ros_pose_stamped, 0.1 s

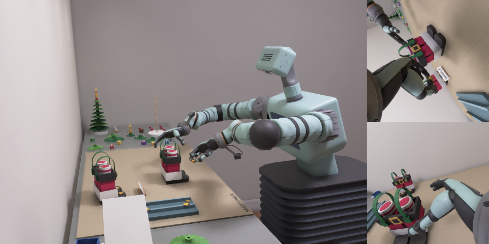R 596 -159 130, 28 85 -45, 95 -32 -2, 81, tips 13 -20 98, 18 99 98, 3 99 100. L 547 62 117, 78 41 -47, -42 90 9, 2, tips 14 -29 90, 15 -50 92, 6 -36 61. Base. Camera 858 1347 539, -21 -96 -20, -98 22 -3
right_pose: {position: {x: 0.5963, y: -0.1594, z: 0.1297}, orientation: {x: -0.695, y: -0.493, z: -0.420, w: 0.312}}
right_gripper: {position: 0.0806}
right_thumb: {thumb_x: 0.0128, thumb_y: -0.0199, thumb_z: 0.0983}
right_index: {index_x: 0.0180, index_y: 0.0987, index_z: 0.0984}
right_middle: {middle_x: 0.0031, middle_y: 0.0991, middle_z: 0.1002}
left_pose: {position: {x: 0.5475, y: 0.0615, z: 0.1172}, orientation: {x: -0.163, y: 0.841, z: 0.148, w: 0.493}}
left_gripper: {position: 0.0020}
left_thumb: {thumb_x: 0.0144, thumb_y: -0.0286, thumb_z: 0.0902}
left_index: {index_x: 0.0150, index_y: -0.0503, index_z: 0.0921}
left_middle: {middle_x: 0.0057, middle_y: -0.0363, middle_z: 0.0606}
base: {forward: 0.0000, left: 0.0000, turn_left: 0.000}

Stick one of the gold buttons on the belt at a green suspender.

right_pose: {position: {x: 0.5962, y: -0.1593, z: 0.1298}, orientation: {x: -0.695, y: -0.493, z: -0.420, w: 0.312}}
right_thumb: {thumb_x: 0.0126, thumb_y: -0.0210, thumb_z: 0.0979}
right_index: {index_x: 0.0179, index_y: 0.0986, index_z: 0.0988}
right_middle: {middle_x: 0.0032, middle_y: 0.0989, middle_z: 0.1002}
left_pose: {position: {x: 0.5434, y: 0.0496, z: 0.1172}, orientation: {x: -0.091, y: 0.828, z: 0.170, w: 0.526}}
left_gripper: {position: 0.0012}
left_thumb: {thumb_x: 0.0143, thumb_y: -0.0288, thumb_z: 0.0901}
left_index: {index_x: 0.0150, index_y: -0.0496, index_z: 0.0918}
left_middle: {middle_x: 0.0057, middle_y: -0.0363, middle_z: 0.0608}
base: {forward: 0.0000, left: -0.0001, turn_left: 0.000}
